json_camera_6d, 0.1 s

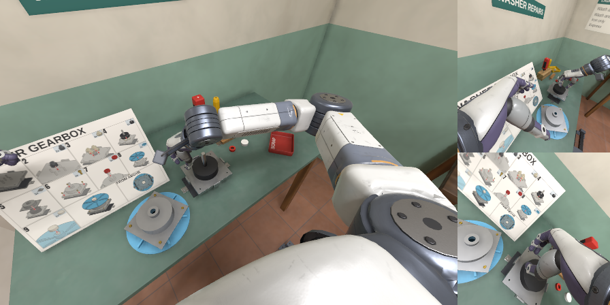R -142 33 544, 0 67 74, -75 -49 44, 26, tips 15 28 124, 24 68 125, 6 69 125, -10 40 66, -21 39 59. L -448 56 314, 74 43 52, -3 79 -62, 96, tips 15 12 123, 21 -106 124, 4 -106 125, -13 -107 122, -28 -104 102. Base. Head -28 48. Camera 599, 0 -67 -74
{"right": {"position": [-0.142, 0.033, 0.544], "rotation": [-0.661, 0.556, -0.503, -0.750, -0.494, 0.440], "gripper": 0.026, "thumb": [0.015, 0.028, 0.124], "index": [0.024, 0.068, 0.125], "middle": [0.006, 0.069, 0.125], "ring": [-0.010, 0.040, 0.066], "little": [-0.021, 0.039, 0.059]}, "left": {"position": [-0.448, 0.056, 0.314], "rotation": [0.676, -0.439, -0.592, -0.028, 0.788, -0.615], "gripper": 0.096, "thumb": [0.015, 0.012, 0.123], "index": [0.021, -0.106, 0.124], "middle": [0.004, -0.106, 0.125], "ring": [-0.013, -0.107, 0.122], "little": [-0.028, -0.104, 0.102]}, "base": [0.000, 0.000, 0.000], "head": [-0.489, 0.840]}

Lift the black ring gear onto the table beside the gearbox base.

{"right": {"position": [-0.107, -0.002, 0.565], "rotation": [-0.745, 0.497, -0.445, -0.667, -0.554, 0.499], "gripper": 0.028, "thumb": [0.015, 0.025, 0.125], "index": [0.024, 0.069, 0.126], "middle": [0.006, 0.069, 0.125], "ring": [-0.010, 0.040, 0.066], "little": [-0.021, 0.039, 0.059]}, "left": {"position": [-0.447, 0.056, 0.314], "rotation": [0.677, -0.438, -0.592, -0.029, 0.787, -0.616], "gripper": 0.096, "thumb": [0.015, 0.012, 0.123], "index": [0.021, -0.106, 0.124], "middle": [0.004, -0.106, 0.125], "ring": [-0.013, -0.107, 0.122], "little": [-0.028, -0.104, 0.102]}, "base": [0.000, 0.000, 0.000], "head": [-0.487, 0.840]}
